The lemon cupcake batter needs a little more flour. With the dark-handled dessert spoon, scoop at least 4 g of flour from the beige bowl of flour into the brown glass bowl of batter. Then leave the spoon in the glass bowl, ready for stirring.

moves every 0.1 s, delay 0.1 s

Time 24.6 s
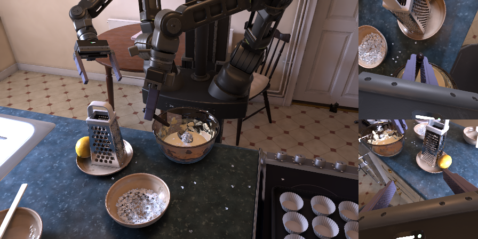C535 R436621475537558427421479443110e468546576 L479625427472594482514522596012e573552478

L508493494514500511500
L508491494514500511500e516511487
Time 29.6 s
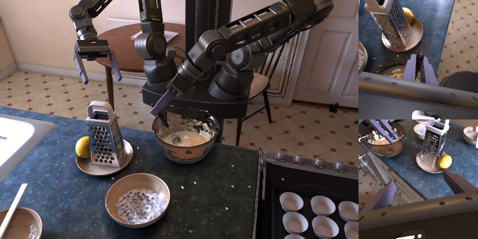C535 R436621475537558427421479443110e468546576 L481630440436576489514526596016e601560479

hold
hold
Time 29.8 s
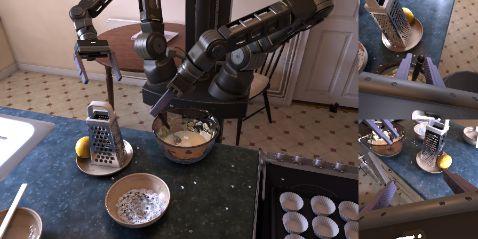C535 R436621475537558427421479443110e468546576 L481630440436576489514526596033e601560479

L501499500
L507492501
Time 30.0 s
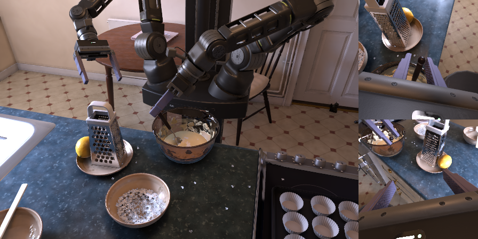C535 R436621475537558427421479443110e468546576 L481630440436576489514526596033e601560479

L515483503
L521474505
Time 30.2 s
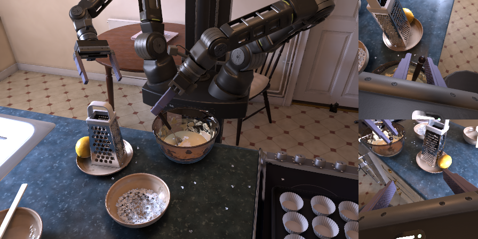C535 R436621475537558427421479443110e468546575 L484627441436576489514526596033e604560482

L524467505499500500516e523507515
L523461505
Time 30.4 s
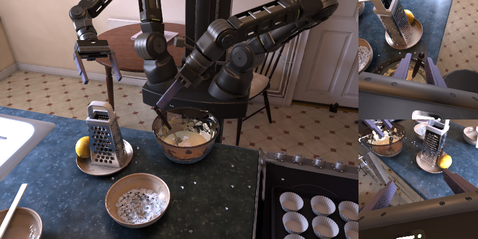C535 R436621475537558427421479443110e468546575 L489619442436576488514527595033e609561486

L522457504
L519458504
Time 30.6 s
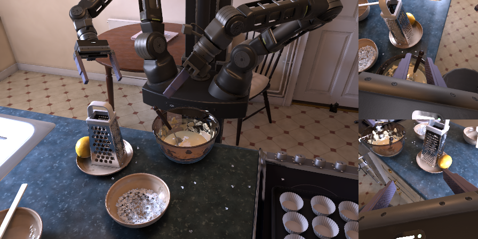C535 R436621475537558427421479443110e468546575 L494610443436576488513527595033e614563488

L515462504
L509476502e503506497
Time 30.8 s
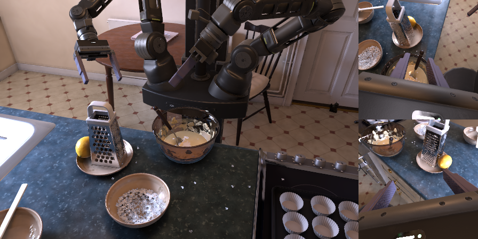C535 R436621475537558427421479443110e468546575 L498601444436576488514527595048e616565489

L503491501e501504495
hold
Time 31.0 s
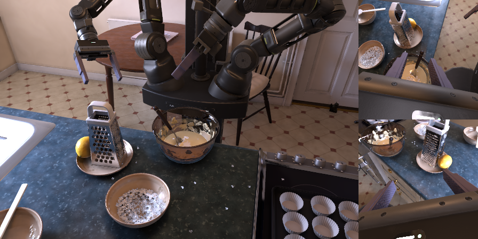C535 R436621475537558427421479443110e468546576 L499599444436576488514527595049e616565488

hold
hold
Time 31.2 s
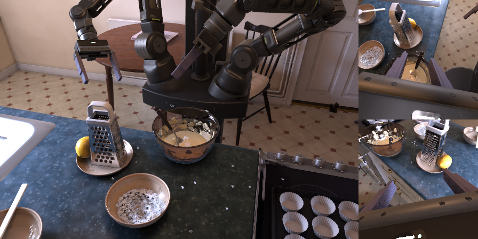C535 R436621475537558427421479443110e468546575 L499599444436576488514527595049e616566488

hold
hold
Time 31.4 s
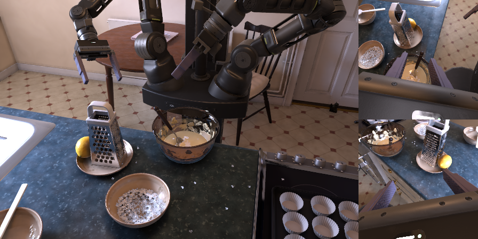C535 R436621475537558427421479443110e468546575 L499599444436576488514527595049e616566488

hold
L500499500
